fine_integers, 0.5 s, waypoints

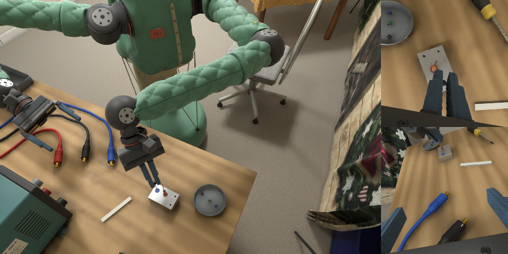R 533 -514 131, 73 54 -42, 57 -82 -8, 110. L 795 -330 89, 56 2 -83, 4 -100 0, 7. Camera 1109 -354 704, -56 26 -79, 46 89 -4
53349,-51395,13076,-22756,-6474,-14157,11000,79452,-32957,8881,-29941,-545,-9222,699

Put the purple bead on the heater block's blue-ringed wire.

53369,-51443,13054,-22760,-6475,-14154,11000,79407,-32936,4593,-29938,-542,-9219,457
